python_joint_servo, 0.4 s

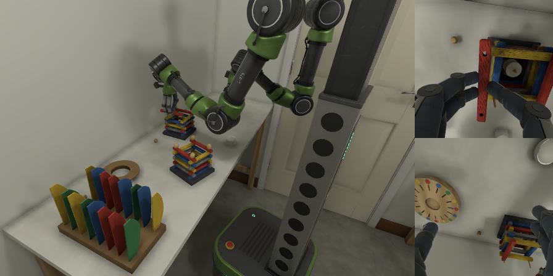R joints -39 -6 133 -55 -110 -101, 411 -96 972, 30 0 -95, -45 88 -14, 125, tips 0 -72 145, 12 71 146, -12 70 146. L joints 0 15 103 40 -103 119, 553 156 930, 0 0 -100, 25 -97 0, 8, tips 0 12 144, 12 -14 146, -12 -13 147. Torso joints 635. Base. Camera -204 877 1381, 52 -70 -50, -78 -62 5
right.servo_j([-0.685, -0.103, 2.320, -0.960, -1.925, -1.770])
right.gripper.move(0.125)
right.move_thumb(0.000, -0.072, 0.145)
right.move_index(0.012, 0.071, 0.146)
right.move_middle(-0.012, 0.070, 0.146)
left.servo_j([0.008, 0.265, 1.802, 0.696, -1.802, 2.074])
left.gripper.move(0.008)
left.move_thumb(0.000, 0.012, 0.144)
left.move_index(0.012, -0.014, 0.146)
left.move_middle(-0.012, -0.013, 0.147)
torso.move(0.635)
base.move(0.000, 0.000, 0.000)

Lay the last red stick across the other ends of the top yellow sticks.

right.move_index(0.012, 0.070, 0.146)
right.move_middle(-0.012, 0.071, 0.146)
left.servo_j([0.005, 0.275, 1.785, 0.694, -1.791, 2.068])
left.gripper.move(0.000)
left.move_thumb(0.000, -0.007, 0.135)
left.move_index(0.012, 0.003, 0.139)
left.move_middle(-0.012, 0.005, 0.139)
